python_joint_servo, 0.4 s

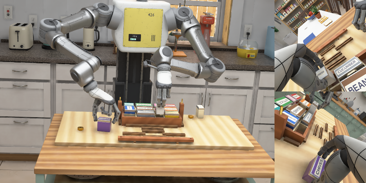R joints 63 60 -76 88 110 -42 -45, 673 -262 73, 0 0 -100, 32 95 0, 65, tips 12 10 134, 26 91 135, 7 91 135, -11 43 71. L joints 47 24 -60 111 18 -93 69, 614 1 127, 2 2 -100, -99 12 -2, 25, tips 15 -30 134, 26 -71 135, 6 -71 136, -11 -47 60. Torso joints 829. Base. Camera 2474 -485 715, -94 19 -27, 18 98 5
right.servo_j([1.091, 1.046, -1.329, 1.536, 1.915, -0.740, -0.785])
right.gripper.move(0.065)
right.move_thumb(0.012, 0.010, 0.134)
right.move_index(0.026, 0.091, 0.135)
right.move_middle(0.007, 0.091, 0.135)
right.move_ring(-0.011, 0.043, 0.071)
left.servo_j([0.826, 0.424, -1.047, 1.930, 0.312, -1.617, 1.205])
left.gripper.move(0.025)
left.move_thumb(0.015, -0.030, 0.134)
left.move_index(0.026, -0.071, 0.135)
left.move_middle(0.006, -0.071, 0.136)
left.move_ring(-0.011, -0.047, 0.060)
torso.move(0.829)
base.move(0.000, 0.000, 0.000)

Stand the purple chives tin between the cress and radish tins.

right.servo_j([1.103, 1.046, -1.352, 1.531, 1.930, -0.726, -0.795])
right.gripper.move(0.039)
right.move_thumb(0.013, 0.015, 0.134)
right.move_index(0.026, 0.085, 0.135)
right.move_middle(0.007, 0.085, 0.135)
left.servo_j([0.781, 0.417, -1.081, 1.878, 0.259, -1.544, 1.209])
left.gripper.move(0.010)
left.move_thumb(0.015, -0.048, 0.129)
left.move_index(0.025, -0.061, 0.133)
left.move_middle(0.006, -0.061, 0.132)
